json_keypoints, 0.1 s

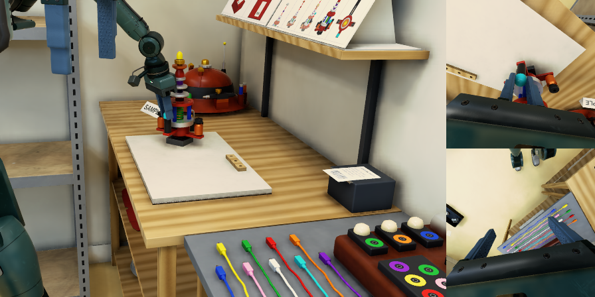R 381 -170 1176, 0 0 -100, 0 100 0, 110. L 227 646 884, 16 18 -97, -70 71 1, 23. Base. Camera 659 -739 1273, -18 93 -32, 98 20 4
{"right": {"points": [380.9, -169.9, 1295.6, 380.8, -234.8, 1175.5, 380.9, -104.8, 1175.7]}, "left": {"points": [207.2, 625.2, 1000.0, 211.7, 661.7, 883.8, 241.7, 631.1, 883.3]}, "base": [0.0, 0.0, 0.000]}

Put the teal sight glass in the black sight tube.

{"right": {"points": [381.1, -168.8, 1296.1, 381.0, -233.8, 1176.1, 381.0, -103.8, 1176.2]}, "left": {"points": [209.2, 631.9, 1000.3, 215.5, 662.0, 883.0, 239.7, 637.2, 883.0]}, "base": [-0.1, 0.0, 0.000]}
